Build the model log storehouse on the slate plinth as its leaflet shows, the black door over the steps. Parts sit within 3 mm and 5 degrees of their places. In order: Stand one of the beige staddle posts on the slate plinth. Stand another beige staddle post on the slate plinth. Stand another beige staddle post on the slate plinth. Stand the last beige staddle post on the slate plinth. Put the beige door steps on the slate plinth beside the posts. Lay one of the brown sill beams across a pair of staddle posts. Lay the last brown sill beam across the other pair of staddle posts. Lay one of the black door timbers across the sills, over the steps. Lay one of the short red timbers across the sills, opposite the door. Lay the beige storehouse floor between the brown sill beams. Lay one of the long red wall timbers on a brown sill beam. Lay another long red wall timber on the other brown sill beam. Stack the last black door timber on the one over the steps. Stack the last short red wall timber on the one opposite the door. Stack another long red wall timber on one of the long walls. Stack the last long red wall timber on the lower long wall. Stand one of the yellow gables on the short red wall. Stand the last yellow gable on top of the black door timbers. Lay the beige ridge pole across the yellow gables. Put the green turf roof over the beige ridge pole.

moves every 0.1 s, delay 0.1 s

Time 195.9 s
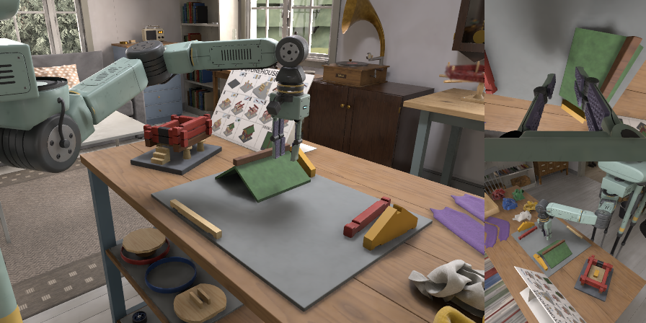C521 R530581472499600500421499561034e441528494

R539511464500503499500
R539512464500503499500
R539512464500503499500
R538512465500503499500
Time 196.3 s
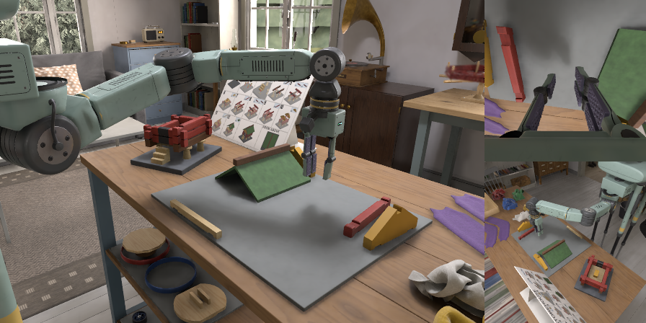C521 R547586456499600500424499564034e459531484

R537511465500503499500
R534510469500502499500
R529509474500502499500
R521508481
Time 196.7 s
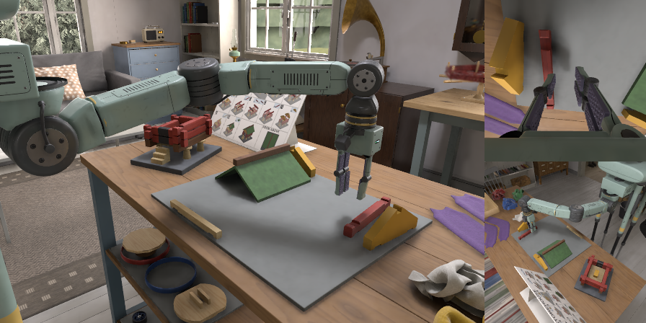C521 R563591441499600500426499567034e476535469

R515508487500501499500
R509508494
R504506498
R501504499
